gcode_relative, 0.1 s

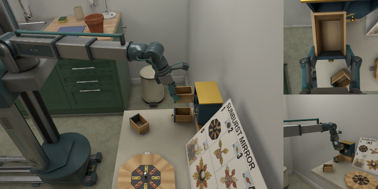R 862 -267 990, 37 -1 -93, -3 -100 0, 57. Camera 788 -1045 1619, -8 78 -62, 100 3 -9

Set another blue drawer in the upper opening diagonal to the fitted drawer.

G91 G1 X2.1 Y-0.2 Z0.0 A0.0 B0.0 C0.0 S45.7
